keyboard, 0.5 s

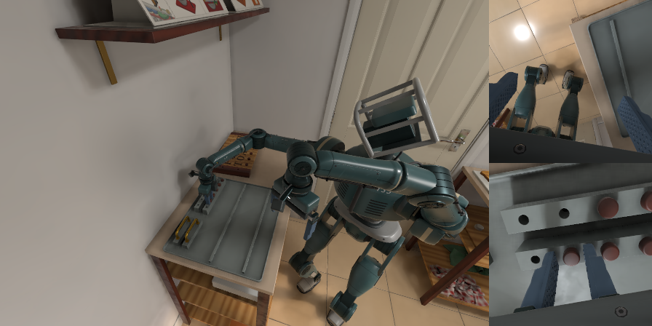R -181 801 761, -1 100 0, 24 0 97, 29. L 121 495 389, 0 100 0, -61 0 79, 110. Base. Camera 854, -1 60 80, 100 1 0

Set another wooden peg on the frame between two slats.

R> r5 x29
